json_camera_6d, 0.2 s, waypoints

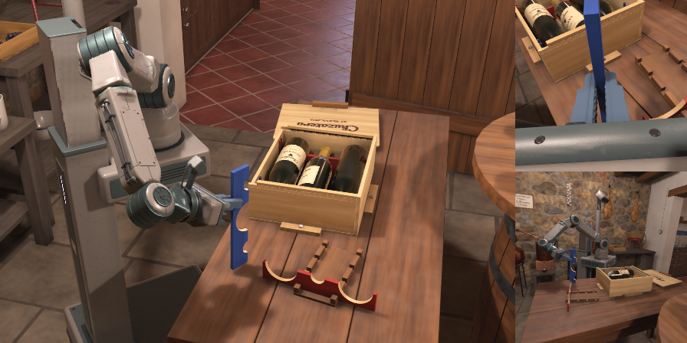R -50 64 1330, 65 1 76, 70 38 -61, 8. Base. Camera 913, 0 -86 -50
{"arm": {"position": [-0.050, 0.064, 1.330], "rotation": [0.290, -0.926, -0.241, 0.700, 0.377, -0.607], "gripper": 0.008}, "base": [0.000, 0.000, 0.000]}

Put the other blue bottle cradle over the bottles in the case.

{"arm": {"position": [-0.042, 0.054, 1.333], "rotation": [0.399, -0.881, -0.252, 0.708, 0.471, -0.526], "gripper": 0.000}, "base": [0.000, 0.000, 0.000]}
